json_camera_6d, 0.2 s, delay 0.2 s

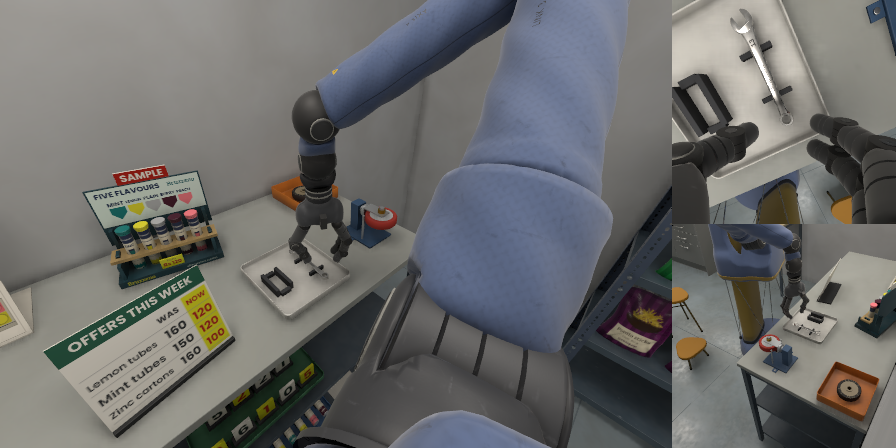R -37 78 743, 0 78 62, 97 -15 19, 53, tips 0 -39 176, 15 37 178, -15 37 178. Base. Head -62 34. Camera 580, 0 -83 -56
{"arm": {"position": [-0.037, 0.078, 0.743], "rotation": [-0.243, -0.601, 0.762, 0.970, -0.153, 0.189], "gripper": 0.053, "thumb": [0.000, -0.039, 0.176], "index": [0.015, 0.037, 0.178], "middle": [-0.015, 0.037, 0.178]}, "base": [0.000, 0.000, 0.000], "head": [-1.084, 0.591]}

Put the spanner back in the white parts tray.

{"arm": {"position": [-0.038, 0.029, 0.711], "rotation": [-0.243, -0.598, 0.764, 0.970, -0.154, 0.188], "gripper": 0.065, "thumb": [0.000, -0.044, 0.176], "index": [0.015, 0.043, 0.178], "middle": [-0.015, 0.043, 0.178]}, "base": [0.000, 0.000, 0.000], "head": [-1.083, 0.591]}
